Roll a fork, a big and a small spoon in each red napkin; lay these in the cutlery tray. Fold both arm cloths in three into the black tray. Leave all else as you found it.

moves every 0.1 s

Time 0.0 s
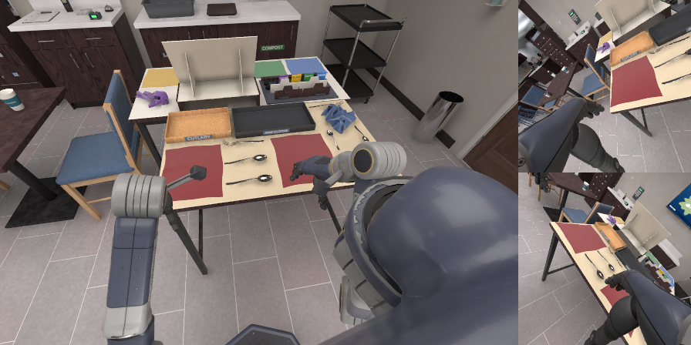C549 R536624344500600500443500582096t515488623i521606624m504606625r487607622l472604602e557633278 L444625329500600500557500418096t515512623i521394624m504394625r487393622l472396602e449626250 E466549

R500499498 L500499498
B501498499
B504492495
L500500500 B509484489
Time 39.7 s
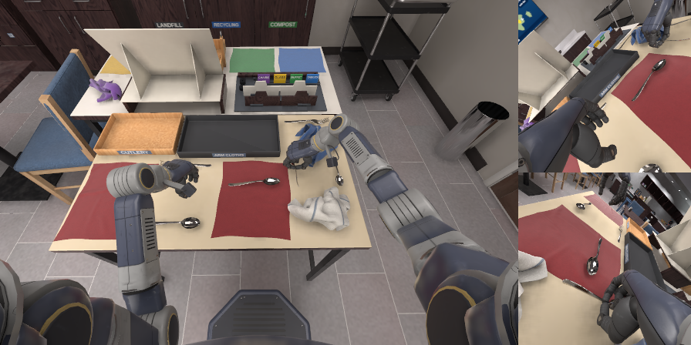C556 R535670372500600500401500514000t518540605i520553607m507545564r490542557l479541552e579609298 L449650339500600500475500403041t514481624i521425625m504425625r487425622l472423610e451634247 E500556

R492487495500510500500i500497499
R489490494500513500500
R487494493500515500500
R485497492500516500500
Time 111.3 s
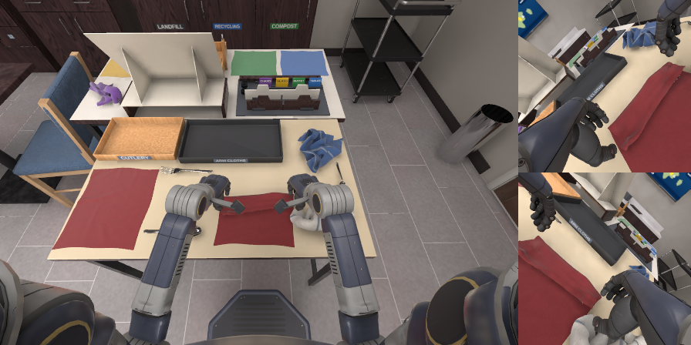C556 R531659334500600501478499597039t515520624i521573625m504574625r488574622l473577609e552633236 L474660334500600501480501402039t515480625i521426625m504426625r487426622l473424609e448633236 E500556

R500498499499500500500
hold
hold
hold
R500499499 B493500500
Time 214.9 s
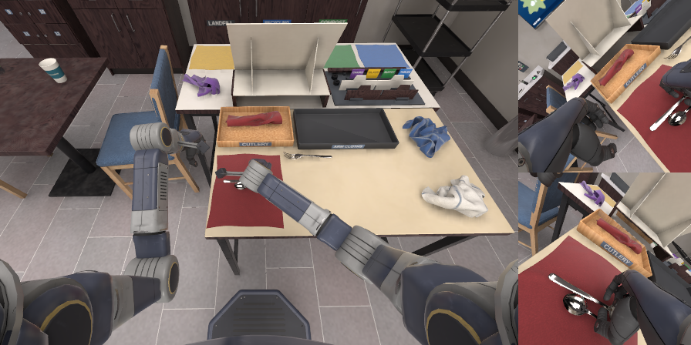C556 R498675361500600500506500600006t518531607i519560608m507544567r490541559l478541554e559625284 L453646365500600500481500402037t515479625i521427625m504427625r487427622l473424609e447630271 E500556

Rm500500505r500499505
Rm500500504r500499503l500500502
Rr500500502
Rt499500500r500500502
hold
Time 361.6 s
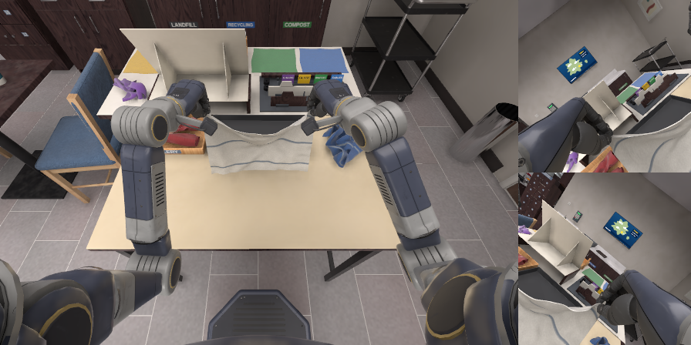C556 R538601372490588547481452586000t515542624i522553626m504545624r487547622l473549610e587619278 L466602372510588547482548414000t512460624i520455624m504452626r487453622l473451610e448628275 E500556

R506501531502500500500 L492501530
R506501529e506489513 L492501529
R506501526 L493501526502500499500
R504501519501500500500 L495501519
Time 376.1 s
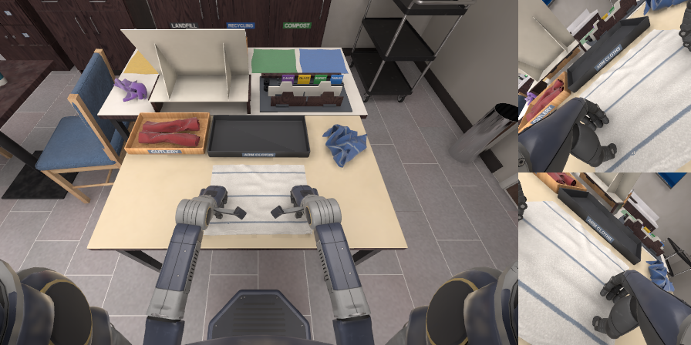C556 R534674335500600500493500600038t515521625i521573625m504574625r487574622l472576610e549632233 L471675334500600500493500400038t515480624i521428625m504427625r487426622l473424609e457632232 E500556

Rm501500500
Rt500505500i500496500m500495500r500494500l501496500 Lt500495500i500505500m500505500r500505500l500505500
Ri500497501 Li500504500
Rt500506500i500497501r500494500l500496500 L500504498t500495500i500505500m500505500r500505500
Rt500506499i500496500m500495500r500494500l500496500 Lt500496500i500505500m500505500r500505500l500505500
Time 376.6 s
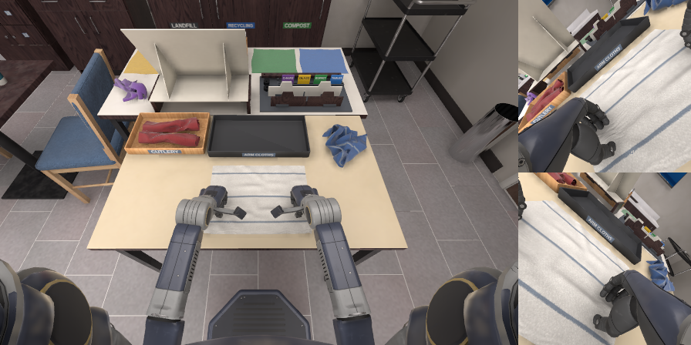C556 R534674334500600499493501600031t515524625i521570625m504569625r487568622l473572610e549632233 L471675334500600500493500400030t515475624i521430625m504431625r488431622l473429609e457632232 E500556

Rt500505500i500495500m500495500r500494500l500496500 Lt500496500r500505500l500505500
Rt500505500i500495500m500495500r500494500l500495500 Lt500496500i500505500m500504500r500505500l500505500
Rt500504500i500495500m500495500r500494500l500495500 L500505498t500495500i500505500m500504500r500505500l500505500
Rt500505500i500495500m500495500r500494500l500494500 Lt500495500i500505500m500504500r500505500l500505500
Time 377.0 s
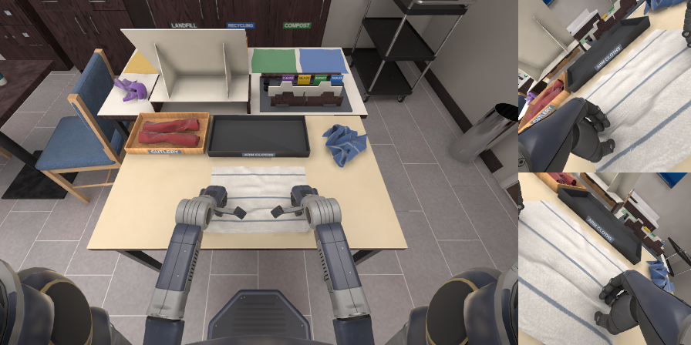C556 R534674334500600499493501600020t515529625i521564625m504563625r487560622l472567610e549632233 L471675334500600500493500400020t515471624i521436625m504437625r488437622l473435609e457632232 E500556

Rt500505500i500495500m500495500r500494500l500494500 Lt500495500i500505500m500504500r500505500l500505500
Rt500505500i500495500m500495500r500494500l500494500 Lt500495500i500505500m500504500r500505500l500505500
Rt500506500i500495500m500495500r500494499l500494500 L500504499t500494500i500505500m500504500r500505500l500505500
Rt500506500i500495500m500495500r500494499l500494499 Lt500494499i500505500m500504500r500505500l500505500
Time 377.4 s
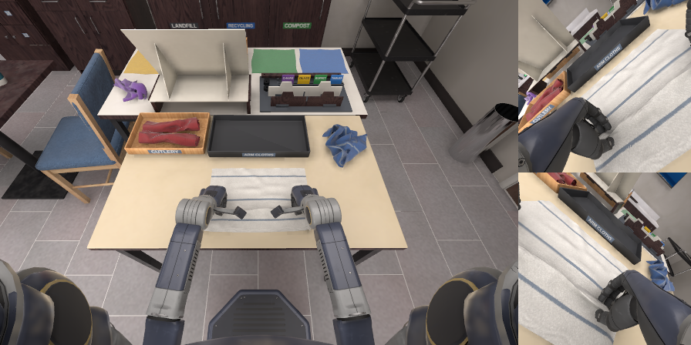C556 R533674335500600499493501600011t515532625i521559626m504558626r487553622l472559610e549632233 L471674334500600499493499400011t515468625i521442625m504441625r487444622l472442609e457632232 E500556

Rt500502500i500494500m500494500r500494500l500494499 Lt500493499i500505500m500505500r500505500l500505500
Rt500502499i500493499m500494499l500494500 Lt500493499i500505500m500505500r500506500l500505500
Ri500491499m500498499l500495500 Lt500498500i500506500m500505500r500506500l500506500
Ri500492499l501496500 L500505498i500506499m500500499
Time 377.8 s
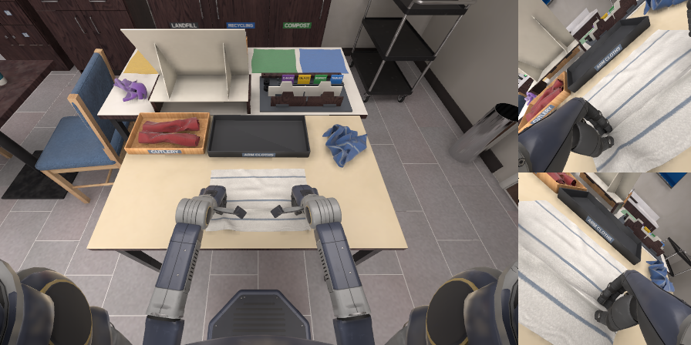C556 R534674335500600499493501600009t515531626i521556626m504554626r487547622l472552609e549632233 L471674334500600499493499400006t515466625i521446626m504444626r487449622l472447609e456632232 E500556

Rt501509498i500496498m500498499 Lt500495499m500501500
Rt501512497i499497498m500496499 Lt501490497m500503499
R500503499t502515496i499497498m500496499 Lt502486496i499505498m500504499
Ri499495498 Lt502483495i499507497m500504498
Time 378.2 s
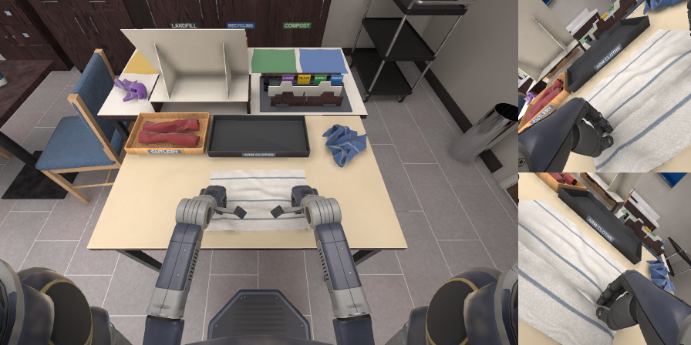C556 R533674334500600499493501600000t515536624i521551625m504552625r487547622l473549609e549632233 L471674334500600499493499400003t514465625i521448626m504445625r487452622l472451609e456632232 E500556

hold
R500504499t501512496m501497499 Lt504486496
hold
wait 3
R500504500499500500500
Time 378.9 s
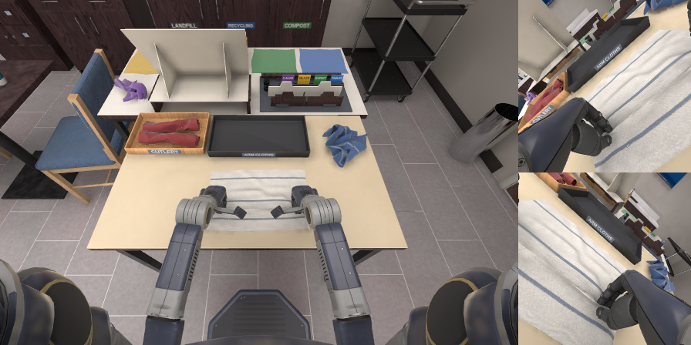C556 R533674334500600499493501600000t515537624i521552625m504552625r487547622l473549609e549632233 L471674334501600500493500400001t512463625i521449626m504446625r487452622l472451609e457632232 E500556

hold
R500503499 L499505498498500501500
R500503499499500500500
R500504499
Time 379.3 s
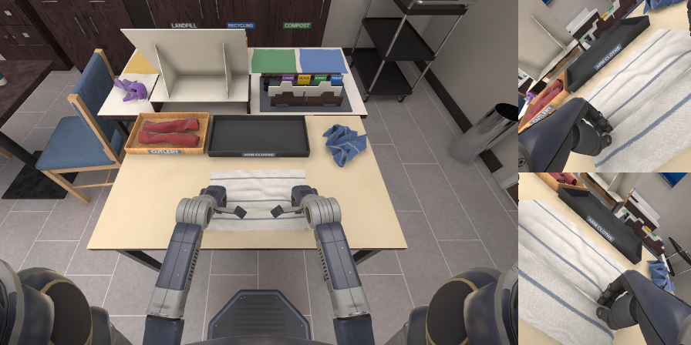C556 R533674334500600499493501600000t515537624i521552625m504552625r487547622l473549609e550632233 L471674334500600499493499400001t512463624i522448626m504446625r487452622l472451609e456632232 E500556

hold
R500504499499500500500 L500505499498500500500
hold
hold
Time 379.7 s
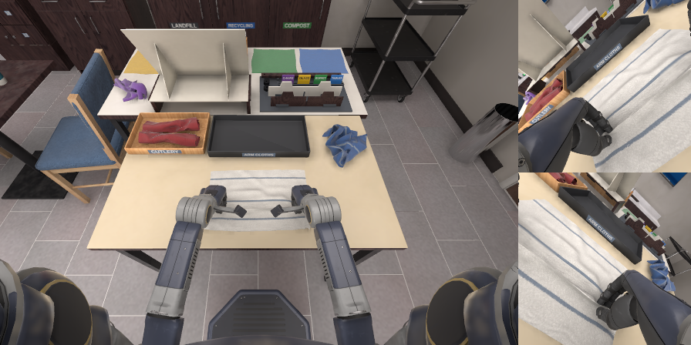C556 R533674334500600498492502600000t515537624i520551625m504552625r487547622l473549609e550632234 L471674334500600498493498400001t512463625i521449626m504446625r487452622l472451609e456632233 E500556

R500503499499500500500
L499505498498500501500
R500504499498500500500
hold
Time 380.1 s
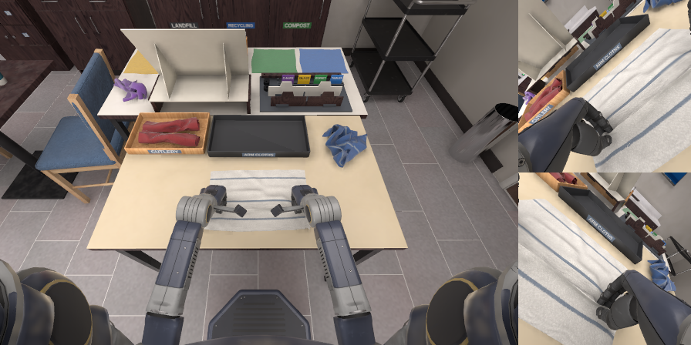C556 R533674334500600497493503600000t515537624i521551625m504552625r487547622l473549609e550632234 L471674334500600497493497400001t512463625i521449626m504446625r487452622l472451609e455632233 E500556

hold
hold
R500504499
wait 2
R500498499500500500500t502514495i500493497m500497498 L499500499499500500500t505485495i499508497m500504499
R500493500501500500500t502517494i500492497m500496498 L499494499500500500500t505482493i499510496m500505498
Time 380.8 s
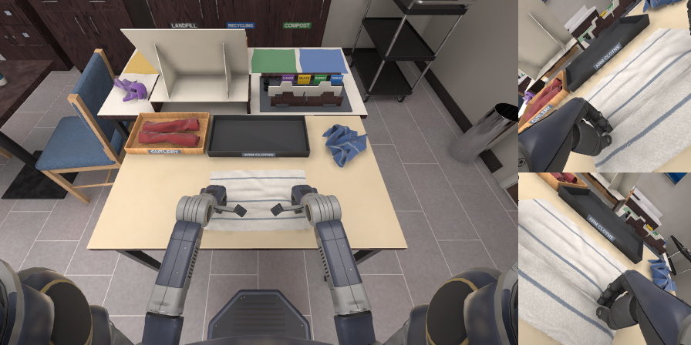C556 R533674334500600497493503600000t515537624i521552625m504552625r487547622l473549609e550632234 L471674334500600497493497400000t512462624i522449626m504446625r487452622l472451609e455632233 E500556

R501487501503500500500t502518494 L499487500502499500500t505481493
R501482500503500500500 L500483500502499500500
R501478501503500500500i499491496 L500479501503500500500i498510496
R500475504504500500500i498490496m500495498 L499475504504500500500
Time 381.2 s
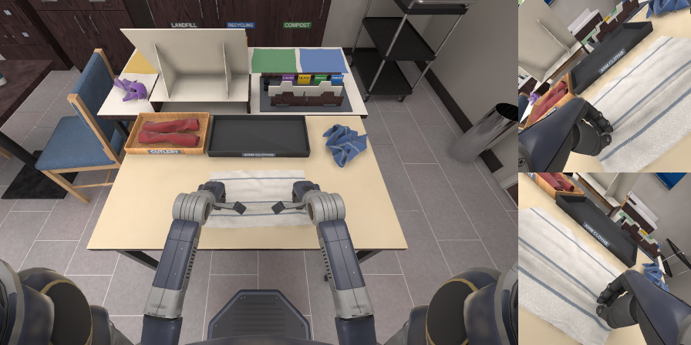C556 R534667335500600501493499600000t516539624i522553626m504551625r487547622l473549609e550632234 L471667334500600500494500400000t512461624i522449626m503446625r487452622l472451609e455632233 E500556

R500472507506500500500 L499472508505500500500
R500470509507500500500 L500470510507500500500
R500469510507500500500 L500469511507500499500
R501469510507500501500i500489496 L500469511507500499500
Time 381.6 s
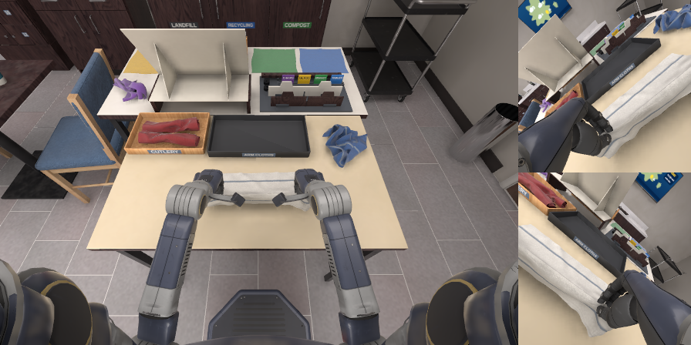C556 R534654339500599510493490599000t515540624i520553626m504551625r487547622l473549609e553633237 L471655339501600509494509401000t512461624i522448626m503446625r487452622l472451609e453633237 E500556

R501469512507500501500 L499469512507500499500
R500470514507500500500 L499470514508500500500
R500471517507500500500t501516494 L500471517507500500500
R500471519507500501500 L500471519507500500500
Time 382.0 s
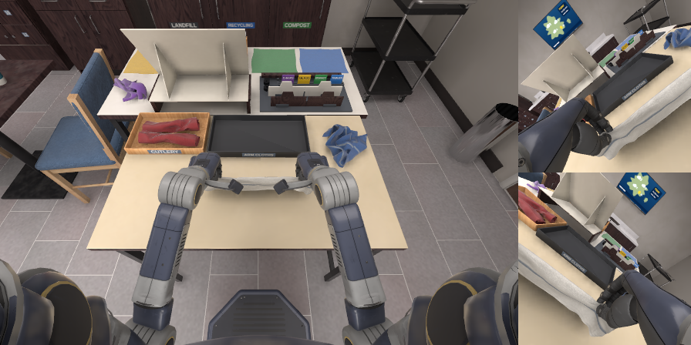C556 R534641346499598521493479598000t516539624i521552626m504550625r487547622l473549609e558634245 L471641346501598520494520402000t512461624i522448626m503446625r487453622l472451609e448634244 E500556

R500471521507500501500m501496498 L500472521507500499500
R500472521507500501500 L500472521507500499500
R501473521506500500500 L499473521506500499500
R501475521506500500500 L499475522506500500500
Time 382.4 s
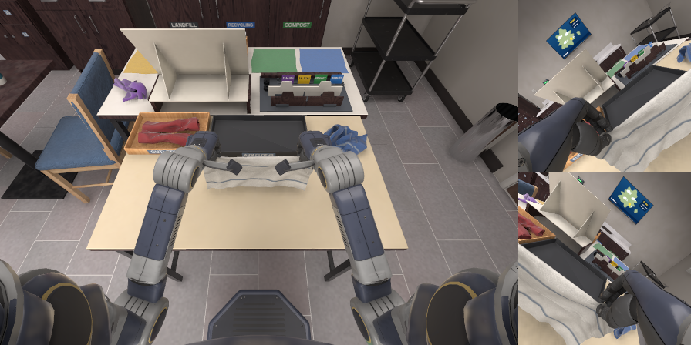C556 R534630355498596529493471595000t516539624i521552626m504550625r487547622l473549609e564633257 L471631354502596529494529404000t512461624i522448626m503446625r487453622l472451609e442633257 E500556

R500478524505500501500e515493530 L500479524505500500500
R500482526504500501500e515491531 L500483526504500500500e486491531
R501487527503500500500 L500486528503500499500e487490530
R500489528502500500500 L499489528e490489528
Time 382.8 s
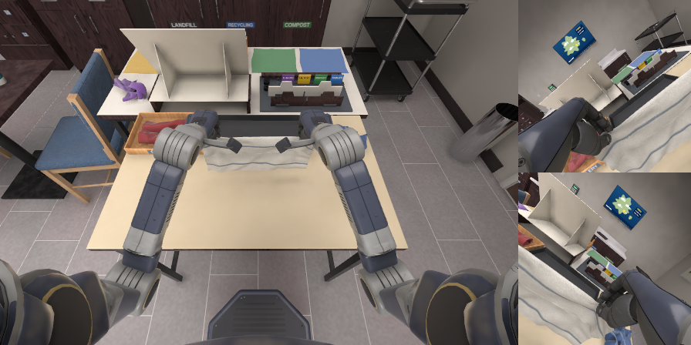C556 R534621367498593536493464593000t516539624i521552626m504550625r487547622l473549609e570629271 L470622367502594535494535406000t512461624i522448626m503446625r487453622l472451609e437629270 E500556

R500490527502500500500 L500490526502500500500e493489526
R500491524502500500500 L499491524
R500493517 L499493518502500500500
R501495511 L500495511
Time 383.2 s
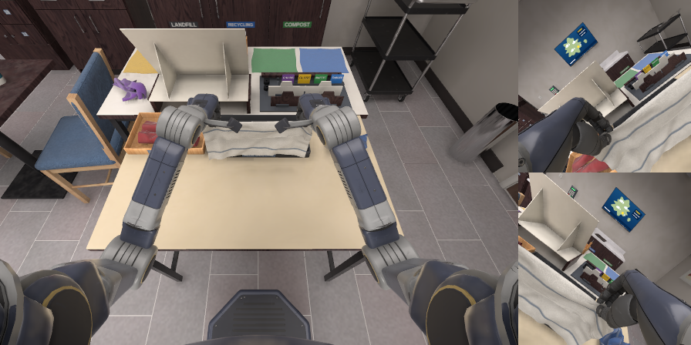C556 R533617378498593537493463593000t516539624i521552626m504550625r487547622l473549609e572624280 L470618378502593537494537407000t512461624i522448626m503446625r487453622l472451609e434625279 E500556

R500497504501500500500
hold
hold
hold
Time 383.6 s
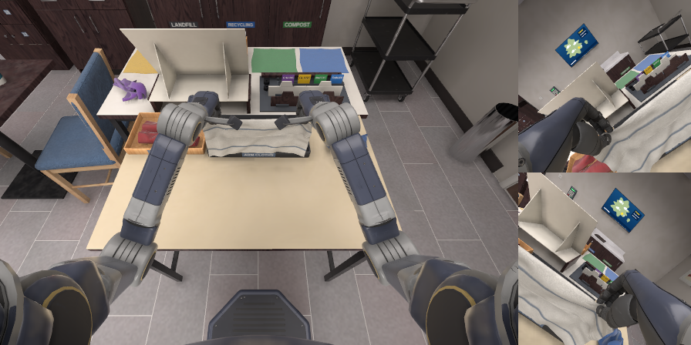C556 R533617380498593538493462592000t516539624i521552626m504550625r487547622l473549609e572624282 L470618379502593537494537407000t512461624i522448626m503446625r487453622l472451609e434624280 E500556

hold
R501500499
hold
L500499499
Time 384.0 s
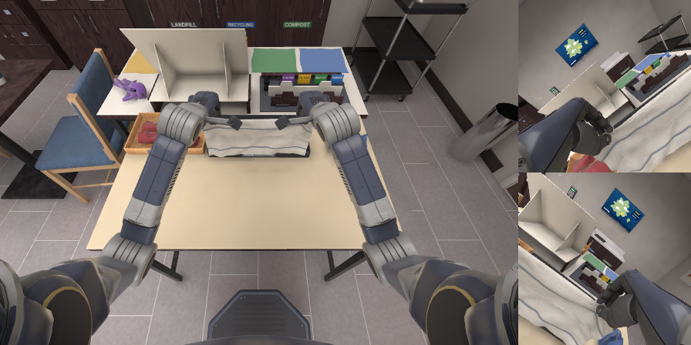C556 R534617380498593538493462592000t516539624i521552626m504550625r487547622l473549609e572624281 L470618379502593537494537407000t512461624i522448626m503446625r487453622l472451609e434624280 E500556

hold
hold
hold
hold
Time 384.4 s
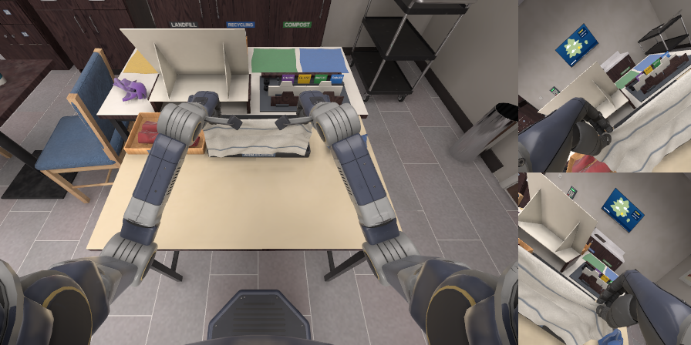C556 R534617380498593538493462592000t516539624i521552626m504550625r487547622l473549609e572624281 L470618379502593537494537407000t512461624i522448626m503446625r487453622l472451609e434624280 E500556

hold
hold
hold
hold
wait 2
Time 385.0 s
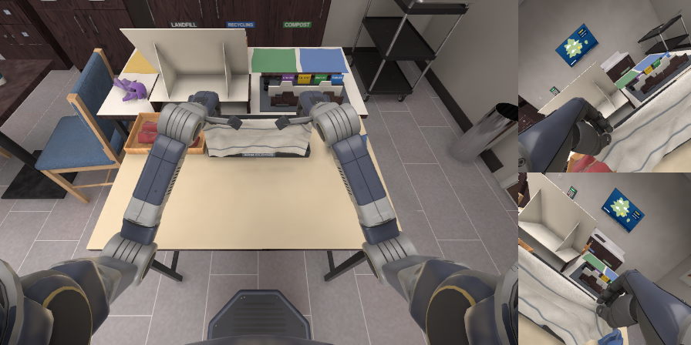C556 R534617380498593538493462592000t516539624i521552626m504550625r487547622l473549609e572624281 L470618379502593537494537407000t512461624i522448626m503446625r487453622l472451609e434624280 E500556

B503500500
B511500500
B524500500
B535500501
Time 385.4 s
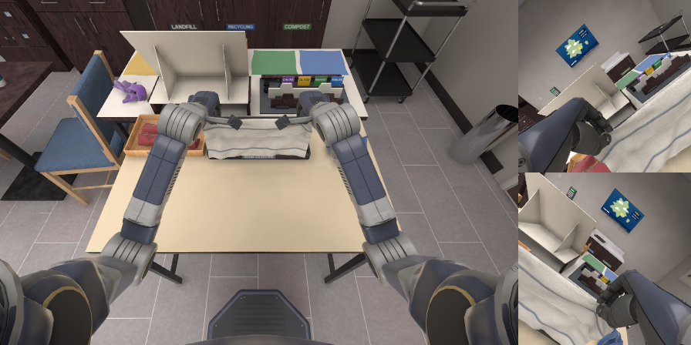C556 R534616381498592538493462592000t516539624i521552626m504550625r487547622l473549609e572624284 L470617381502593538494538408000t512461624i522448626m503446625r487453622l472451609e434624283 E500556

B542500501
B543500501
B539500501
R500497495 B529500501
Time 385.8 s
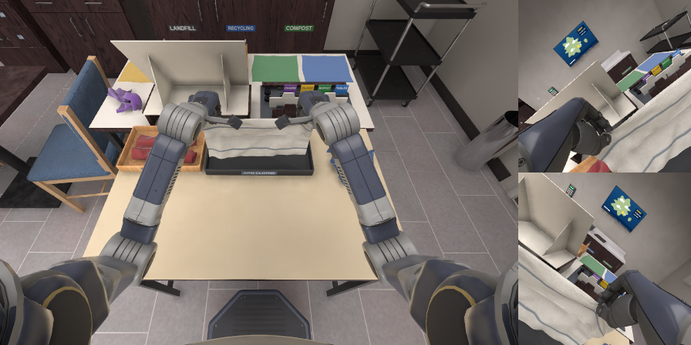C556 R534618379498593537493463593000t516539624i521552626m504550625r487547622l473549609e572624280 L470618379502593537494537407000t512461624i522448626m503446625r487453622l472451609e434624279 E500556

B516500500
hold
hold
hold
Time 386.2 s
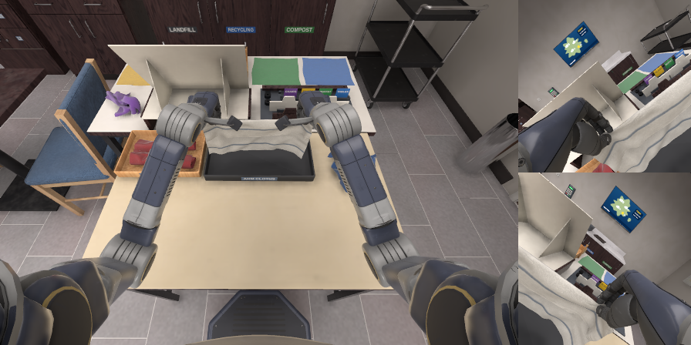C556 R534616379498592538493462592000t516539624i521552626m504550625r487547622l473549609e572624281 L470617379502593537494538407000t512461624i522448626m503446625r487453622l472451609e434624280 E500556

hold
hold
hold
hold
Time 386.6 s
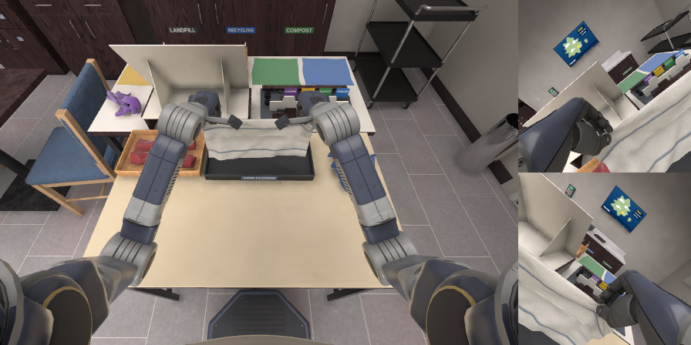C556 R534617380498593538493462592000t516539624i521552626m504550625r487547622l473549609e572624281 L470618380502593537494537407000t512461624i522448626m503446625r487453622l472451609e434624280 E500556

hold
hold
hold
hold
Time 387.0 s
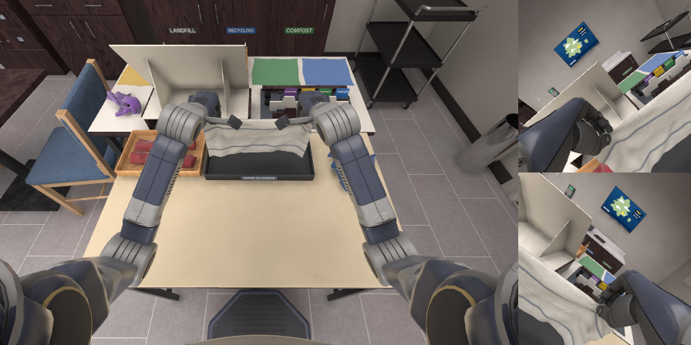C556 R534617380498593538493462592000t516539624i521552626m504550625r487547622l473549609e572624282 L470617379502593537494537407000t512461624i522448626m503446625r487453622l472451609e434624281 E500556

hold
hold
hold
hold
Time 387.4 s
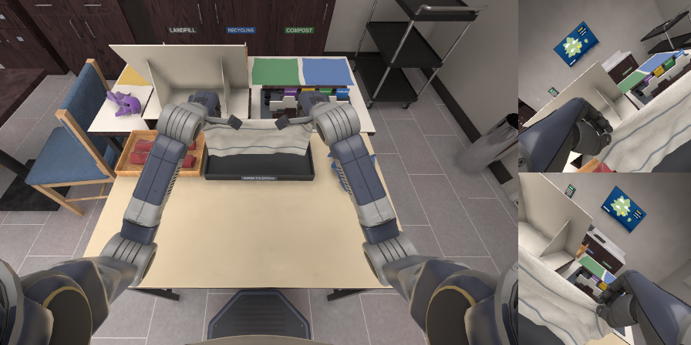C556 R534617380498593538493462592000t516539624i521552626m504550625r487547622l473549609e572624281 L470618379502593537494537407000t512461624i522448626m503446625r487453622l472451609e434624280 E500556

hold
hold
hold
hold
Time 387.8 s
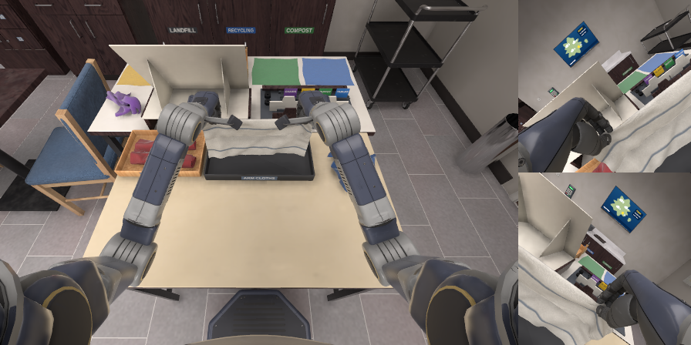C556 R534617380498593538493462592000t516539624i521552626m504550625r487547622l473549609e572624281 L470618379502593537494537407000t512461624i522448626m503446625r487453622l472451609e434624280 E500556

hold
hold
hold
R500502500 L500502500
